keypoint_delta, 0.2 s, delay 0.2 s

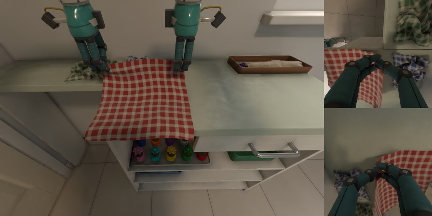R 52 159 347, 0 99 15, 0 15 -99, 0, tips 0 -4 143, 12 5 144, -12 7 145. L -175 162 346, 0 99 13, 0 -13 99, 0, tips 0 4 143, 12 -3 145, -12 -4 145. Base. Head 0 44. Camera 1046, 0 69 72, 100 0 0

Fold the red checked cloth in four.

R493500501500500499500500499t500514493i500489495m500487493 L493500501t500486492i500512494m500512495
